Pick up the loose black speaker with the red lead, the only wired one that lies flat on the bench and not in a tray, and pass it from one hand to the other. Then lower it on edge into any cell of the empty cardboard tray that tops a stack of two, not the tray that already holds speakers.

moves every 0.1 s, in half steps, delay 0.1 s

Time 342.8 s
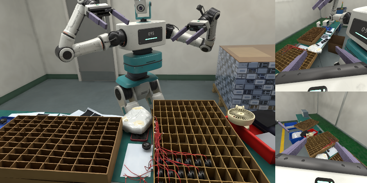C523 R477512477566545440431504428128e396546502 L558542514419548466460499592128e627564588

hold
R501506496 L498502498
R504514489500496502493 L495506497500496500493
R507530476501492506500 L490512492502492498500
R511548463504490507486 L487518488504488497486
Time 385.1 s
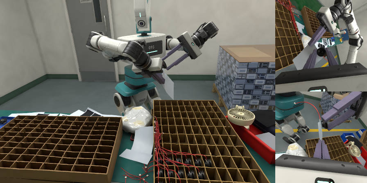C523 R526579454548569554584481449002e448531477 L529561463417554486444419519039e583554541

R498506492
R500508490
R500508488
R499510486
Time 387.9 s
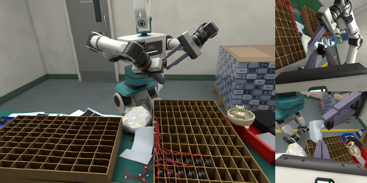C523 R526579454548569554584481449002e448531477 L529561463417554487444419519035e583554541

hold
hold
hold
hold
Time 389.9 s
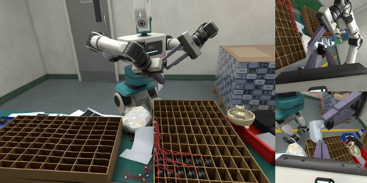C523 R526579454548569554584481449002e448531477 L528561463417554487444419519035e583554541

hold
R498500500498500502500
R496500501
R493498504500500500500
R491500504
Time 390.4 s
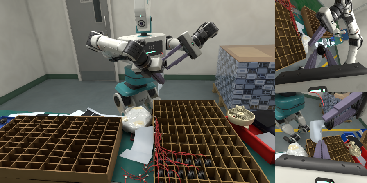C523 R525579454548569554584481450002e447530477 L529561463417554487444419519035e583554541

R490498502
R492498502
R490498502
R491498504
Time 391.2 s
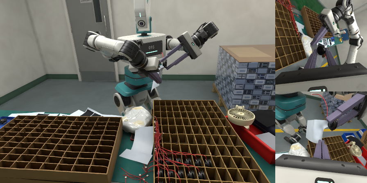C523 R523579455548569554584481449002e444530478 L529561463417554487444419519035e583554541

hold
hold
hold
hold
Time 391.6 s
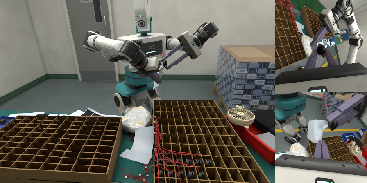C523 R523579455548569554584481449002e444530478 L529561463417554487444419519035e583554541

hold
hold
hold
hold
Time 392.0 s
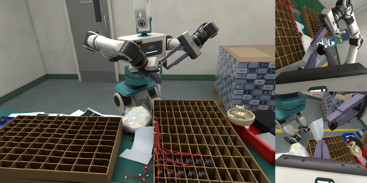C523 R523579455548569554584481449002e444530478 L529561463417554487444419519035e583554541

hold
hold
hold
hold
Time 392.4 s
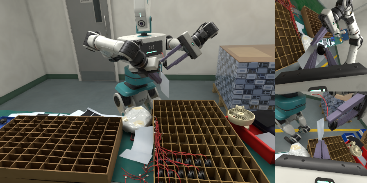C523 R523579455548569554584481449002e444530478 L529561463417554487444419519035e583554541

hold
hold
hold
hold
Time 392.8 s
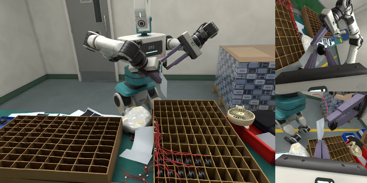C523 R523579455548569554584481449002e444530478 L529561463417554487444419519035e583554541

hold
hold
hold
hold
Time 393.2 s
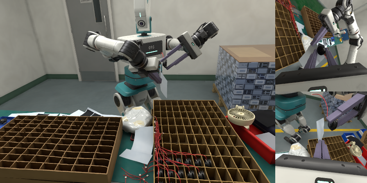C523 R523579455548569554584481449002e444530478 L529561463417554487444419519035e583554541

hold
R496498499
R493498495498502500500
R486496493496504501500
R480494490496506501500
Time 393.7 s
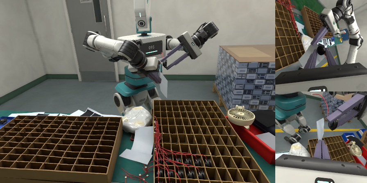C523 R521579454548570553584481449002e442529478 L529561463417554487444419519035e583554541

R472492483494508501500
R467492478495510503500
R464490475493512504500
R461490471488516502500
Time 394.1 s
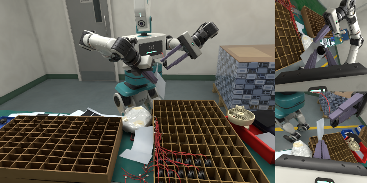C523 R515577450551573547580480444002e436528481 L529561463417554487444419519035e583554541

R462490467484520503500
R466492462483522506500
R469494459483524506500
R471494457480526504500
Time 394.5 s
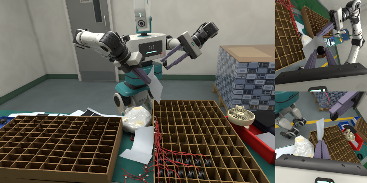C523 R507575443554579530572475435002e427526485 L529561463417554487444419519035e583554541

R470494455478528504500
R470494455479530506500
R470494455479530506500
R470494455479528506500
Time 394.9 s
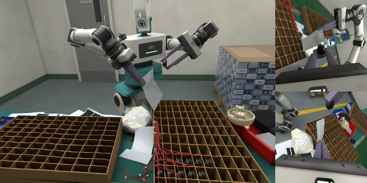C523 R501574433555583505558467425002e419525491 L529561463417554487444419519035e583554541

R470496455479528506500
R472496455479530506500
R473496457477530507500
R475498458477530507500
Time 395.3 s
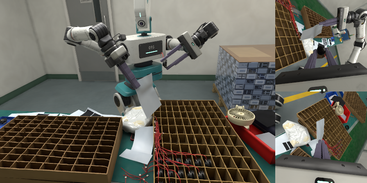C523 R494573423549585480542457421002e414523496 L529561463417554487444419519035e583554541

R477502460479530506500
R482504461478528504500
R484506462478528504500
R484510464479530506500e511474512
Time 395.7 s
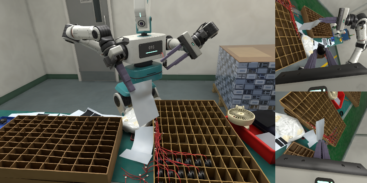C523 R490573415539581457527445421002e413519500 L529561463417554487444419519035e583554541

R485510466479530506500e521466512
R485508466479530506500e531456514
R485508466478530504500e543454509
R485512468478528504500e543464501
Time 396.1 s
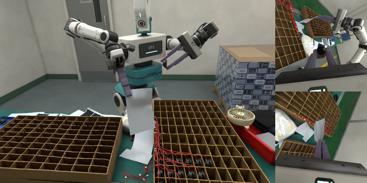C523 R486575407523574437513434426002e420511502 L528561463417554487444419519035e583554541

R486514470478528504500e539482490
R486518472481528506500e532498479
R488522474480524504500e526512470
R489526476482522504500e521522465
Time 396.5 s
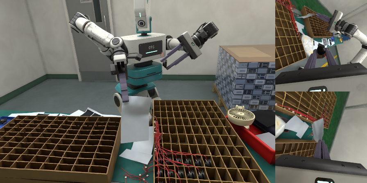C523 R483579401506564424502423436002e427509498 L529561463417554487444419519035e583554541

R492532479484520503500e517530464
R492534483488516502500e513534465
R493530487490512502500e510530469
R494524491492510502500e510522478
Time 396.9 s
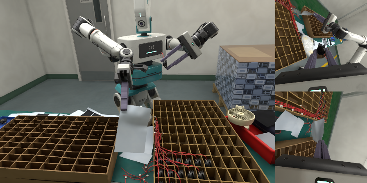C523 R481586397494556417496417444002e430516491 L529561463417554487444419519035e583554541

R497516495494506501500e509514486
R499508496
R500504498500502500500
hold
